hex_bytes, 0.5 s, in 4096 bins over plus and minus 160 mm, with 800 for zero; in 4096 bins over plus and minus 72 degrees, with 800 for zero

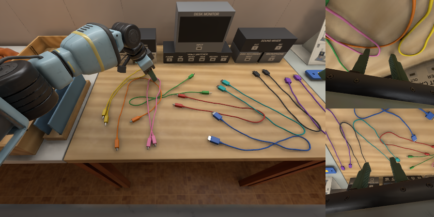R 387 197 251, -6 97 25, -97 0 -25, 45. L -50 406 495, 32 93 20, -50 -1 87, 45. Base. Head 0 53. Camera 429, 0 80 60, 100 0 0

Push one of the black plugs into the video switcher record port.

80080080080080080096B84B7DE4197DA81479A970800800800800800
